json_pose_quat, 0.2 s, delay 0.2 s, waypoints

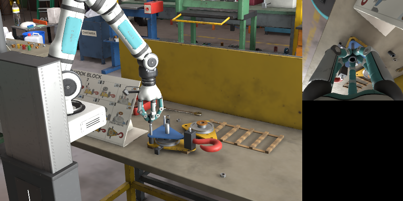R 380 -156 142, 0 0 -100, 95 -31 0, 16, tips 0 -16 145, 15 -5 145, 9 13 145, -9 12 145, -15 -5 145. Base. Camera -907 -1144 833, 74 57 -35, 59 -80 -4
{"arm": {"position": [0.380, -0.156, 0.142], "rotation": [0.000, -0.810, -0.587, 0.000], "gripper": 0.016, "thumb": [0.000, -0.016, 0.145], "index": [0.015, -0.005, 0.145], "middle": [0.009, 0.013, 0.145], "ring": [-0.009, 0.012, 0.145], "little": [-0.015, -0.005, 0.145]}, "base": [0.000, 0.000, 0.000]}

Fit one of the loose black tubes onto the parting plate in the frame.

{"arm": {"position": [0.382, -0.155, 0.134], "rotation": [0.000, -0.812, -0.584, 0.000], "gripper": 0.001, "thumb": [0.000, -0.001, 0.136], "index": [-0.007, 0.003, 0.130], "middle": [-0.004, -0.006, 0.129], "ring": [0.005, -0.006, 0.130], "little": [0.006, 0.001, 0.130]}, "base": [0.000, 0.001, 0.000]}
